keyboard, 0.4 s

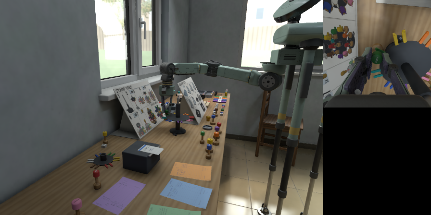R 32 317 1161, 0 100 0, 96 0 -27, 23. Base. Camera 436, 0 25 97, 100 0 0

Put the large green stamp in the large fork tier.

> d5 f9 s5 x23
